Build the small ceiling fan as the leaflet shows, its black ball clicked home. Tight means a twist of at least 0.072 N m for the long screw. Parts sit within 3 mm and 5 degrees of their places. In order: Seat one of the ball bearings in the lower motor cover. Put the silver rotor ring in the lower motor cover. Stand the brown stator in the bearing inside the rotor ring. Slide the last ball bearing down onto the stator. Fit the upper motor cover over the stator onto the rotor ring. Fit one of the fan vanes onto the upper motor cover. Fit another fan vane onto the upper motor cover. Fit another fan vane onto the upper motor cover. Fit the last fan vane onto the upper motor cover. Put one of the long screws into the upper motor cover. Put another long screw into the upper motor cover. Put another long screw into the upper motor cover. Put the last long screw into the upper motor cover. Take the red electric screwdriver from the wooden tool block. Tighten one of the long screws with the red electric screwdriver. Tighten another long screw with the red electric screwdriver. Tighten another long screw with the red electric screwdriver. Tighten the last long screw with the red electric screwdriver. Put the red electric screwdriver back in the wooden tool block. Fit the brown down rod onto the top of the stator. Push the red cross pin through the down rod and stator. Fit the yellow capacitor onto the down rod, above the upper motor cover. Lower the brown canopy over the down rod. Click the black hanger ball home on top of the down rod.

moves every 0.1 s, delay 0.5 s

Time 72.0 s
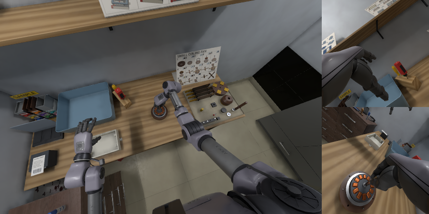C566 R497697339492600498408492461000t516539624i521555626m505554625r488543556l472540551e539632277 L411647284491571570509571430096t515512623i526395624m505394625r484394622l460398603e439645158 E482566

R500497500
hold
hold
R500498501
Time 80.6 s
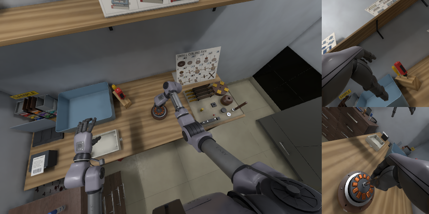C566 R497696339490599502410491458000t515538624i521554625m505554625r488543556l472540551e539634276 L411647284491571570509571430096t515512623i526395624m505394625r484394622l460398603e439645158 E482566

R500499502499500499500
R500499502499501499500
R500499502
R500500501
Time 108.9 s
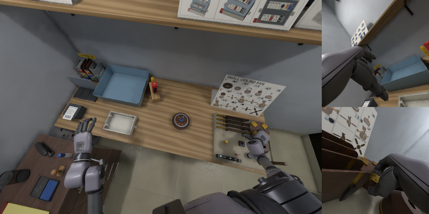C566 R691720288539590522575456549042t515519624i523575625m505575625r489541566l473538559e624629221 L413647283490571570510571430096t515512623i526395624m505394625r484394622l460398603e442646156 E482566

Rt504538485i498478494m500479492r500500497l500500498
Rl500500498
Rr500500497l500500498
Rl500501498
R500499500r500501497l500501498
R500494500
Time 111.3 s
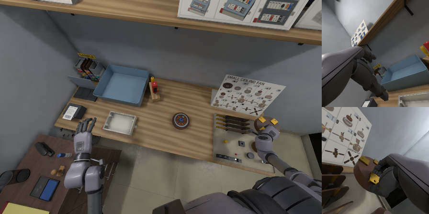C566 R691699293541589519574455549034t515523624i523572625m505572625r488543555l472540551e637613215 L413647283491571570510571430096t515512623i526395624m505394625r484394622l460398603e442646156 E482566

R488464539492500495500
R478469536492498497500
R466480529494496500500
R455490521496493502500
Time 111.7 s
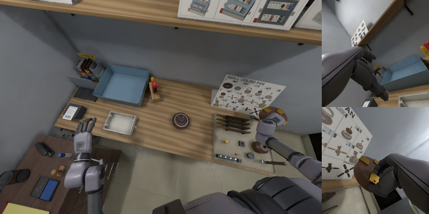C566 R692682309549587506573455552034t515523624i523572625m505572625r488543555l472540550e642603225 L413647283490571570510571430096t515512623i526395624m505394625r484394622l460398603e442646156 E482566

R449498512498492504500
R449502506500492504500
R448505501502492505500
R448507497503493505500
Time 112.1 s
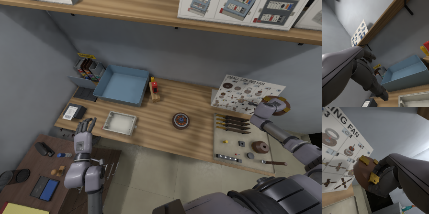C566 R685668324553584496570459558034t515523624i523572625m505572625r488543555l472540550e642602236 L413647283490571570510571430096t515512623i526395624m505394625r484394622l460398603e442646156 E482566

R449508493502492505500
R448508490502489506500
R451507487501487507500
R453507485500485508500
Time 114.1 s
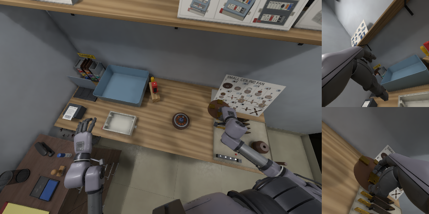C566 R602676313514597517519480596034t515523624i523572625m505572625r488543555l472540550e634617213 L413647283490571570510571430096t515512623i526395624m505394625r484394622l460398603e442646156 E482566

R471501493503482503500
R474502493503482503500t504537485
R475501494503481504500
R477501494503481504500
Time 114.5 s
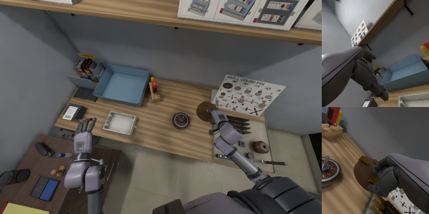C566 R584677308505598521494479598034t515523624i523572625m505572625r488543555l472540550e624626203 L413647283490571570510571430096t515512623i526395624m505394625r484394622l460398603e442646156 E482566

R480502496504482503500
R480503497505482503500
R479503498505482503500
R481502500504482503500
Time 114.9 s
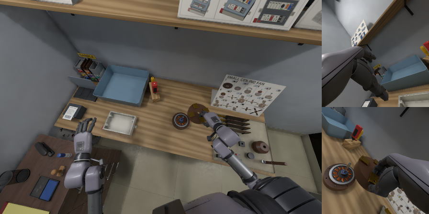C566 R572678305495597525468475591034t515523624i523572625m505572625r488543555l472540550e617630198 L413647283490571570510571430096t515512623i526395624m505394625r484394622l460398603e442646157 E482566

R482502502504481503500
R485503504505482503500
R488505506505482503500
R492505508503482502500
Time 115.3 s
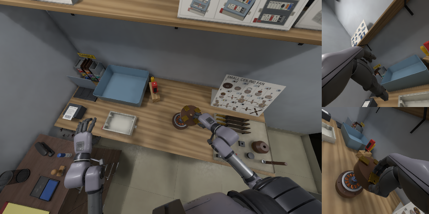C566 R562679303484595527447468578034t515523624i523572625m505572625r488543555l472540550e618630199 L413647283490571570510571430096t515512623i526395624m505394625r484394622l460398603e442646156 E482566

R500506513501481500500
R508508516498482498500
R514512517497485497500
R515517515496488497500
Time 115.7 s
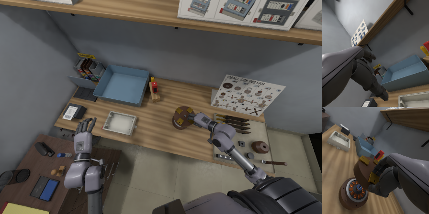C566 R554681304474592528429462559034t515523624i523572625m505572625r488543555l472540550e620630205 L413647283490571570510571430096t515512623i526395624m505394625r484394622l460398603e442646156 E482566

R509520509497493498500
R502519503499497500500
R500513499
R500504500
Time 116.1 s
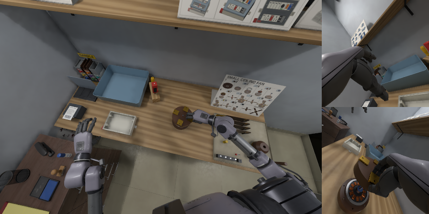C566 R555685309469593520415464538034t514523624i523572625m505572625r488543555l472540550e626627220 L413647283490571570510571430096t515512623i526395624m505394625r484394622l460398603e442646156 E482566

hold
hold
hold
hold
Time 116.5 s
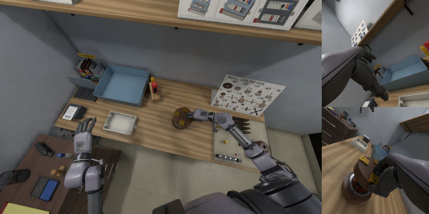C566 R558693312470594514411467531034t514523624i523572625m505572625r488543555l472540550e622631228 L413647283490571570510571430096t515512623i526395624m505394625r484394622l460398603e442646156 E482566

R500500501500499501500
R500501501501498501500
R500503501
R500506501500499500500
R500509501
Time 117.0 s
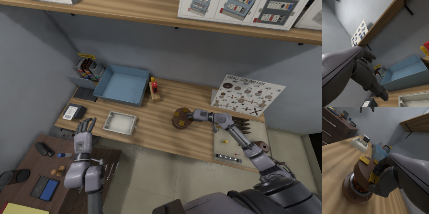C566 R558694312470594514411467531034t514523624i523572625m505572625r488543555l472540550e622632228 L413647283490571570510571430096t515512623i526395624m505394625r484394622l460398603e442646156 E482566

R500512501
R500518500
R500521500
R500520500
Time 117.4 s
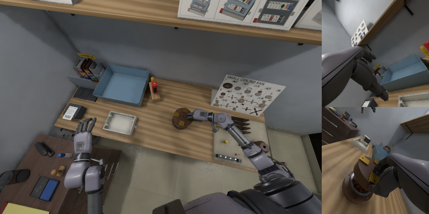C566 R559695312470594514410467530034t514523624i523572625m505572625r488543555l472540550e621632228 L413647283490571570510571430096t515512623i526395624m505394625r484394622l460398603e442646156 E482566

R500518500
R500510500
hold
hold
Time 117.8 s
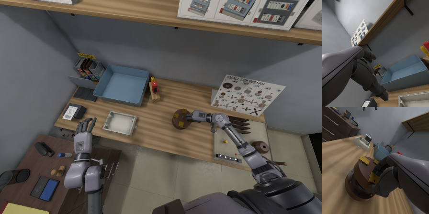C566 R558702312470594514410467529034t514523624i523572625m505572625r488543555l472540550e616636228 L413647283490571570510571430096t515512623i526395624m505394625r484394622l460398603e442646156 E482566

hold
R500500500
R500502501
R500503501
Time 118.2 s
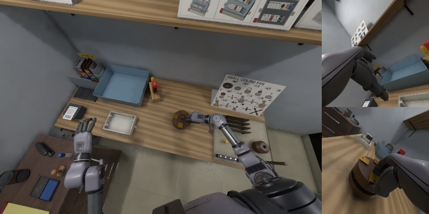C566 R558708312470594514410467529034t514523624i523572625m505572625r488543555l472540550e612639229 L413647283490571570510571430096t515512623i526395624m505394625r484394622l460398603e442646156 E482566

R500503501
R500504500
R500504500
R500504500
R500503500
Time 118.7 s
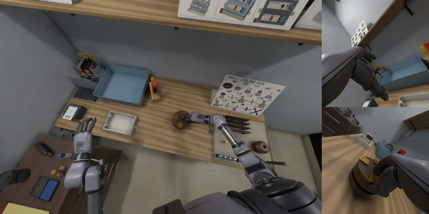C566 R558709313470594514410467529034t514523624i523572625m505572625r488543555l472540550e611640229 L413647283490571570510571430096t515512623i526395624m505394625r484394622l460398603e442646156 E482566

R500502500
hold
hold
hold
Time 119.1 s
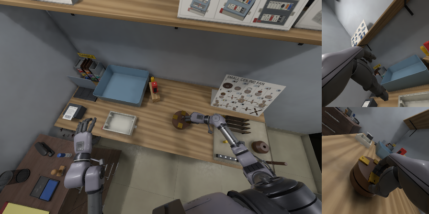C566 R558711313470594514410467529034t514523624i523572625m505572625r488543555l472540550e610640229 L413647283490571570510571430096t515512623i526395624m505394625r484394622l460398603e442646156 E482566

R500500501500500500500t502520495i499490498m500490497
Rt501500500i500499500m500499500
Rt500499500i500501500m500501500
hold
R501500499t500501500i500501500m500501500
Rt500500499i500501500m500501500
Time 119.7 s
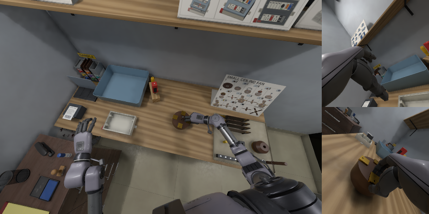C566 R558712312470594514410467529034t514523624i523572625m505572625r488543555l472540550e609641230 L413647283490571570510571430096t515512623i526395624m505394625r484394622l460398603e442646156 E482566

Rt500496500i500505500m500505500r500500501
Rt500491500i501508500m500508500r500498505l500499504
Rt500493501i501506500m500506500r500499505
Rt500497500i500502500m500502500r500499505l500499504
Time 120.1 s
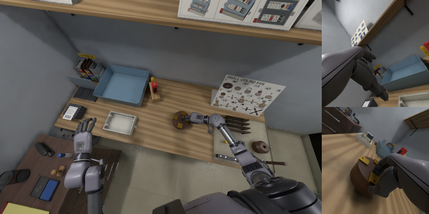C566 R558712313470594514410467529039t515520624i523574625m505574625r488543555l472540550e609641230 L413647283490571570510571430096t515512623i526395624m505394625r484394622l460398603e442646156 E482566

Ri500499500m500498500r500499506l500499504
Ri500498500l500499504
Rr500499504l500499504
hold
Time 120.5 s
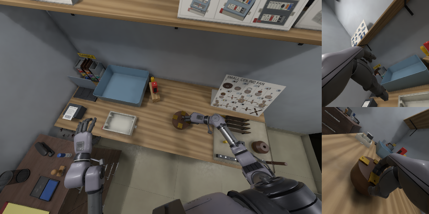C566 R559712312470594514410467529047t514517624i523578625m505579625r488542557l472540551e609641230 L413647283490571570510571430096t515512623i526395624m505394625r484394622l460398603e442646156 E482566

hold
R500488501t500503500i500497500m500496500
R501476500t500507501i499493500m500493500
R504467499500501499500t500510501i499490500m500490500
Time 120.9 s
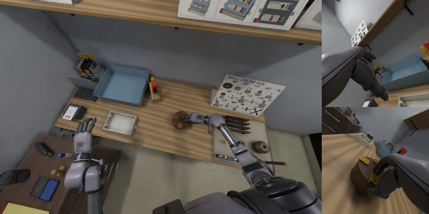C566 R559712312470594514410467529051t515514624i524580625m505580625r489540564l473539557e609641230 L413647283490571570510571430096t515512623i526395624m505394625r484394622l460398603e442646156 E482566

R507465498499503497500t500511500i499489500m500489500
R517477497497507494500t500511500i499489500m500489500
R528491495495511491500t500510500i500495500m500495500
R533498493495514490500t500504500i499495500m500495500
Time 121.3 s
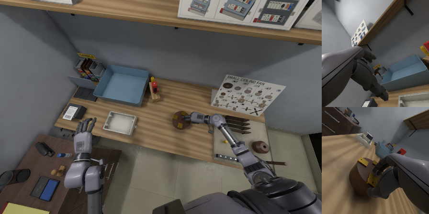C566 R559709313470594514410467529048t515515624i523578625m505577625r489540566l473538559e610640229 L413647283490571570510571430096t515512623i526395624m505394625r484394622l460398603e442646156 E482566

R533500494496515489500t501500500i500499500m500499500
R532500495497515489500t501507498i499494499m500494499r500500499l500500499
R531500495497515490500t500502500i500498500m500499500r500501500l500499500
R531500494497515490500t500506499i500497499m500497499
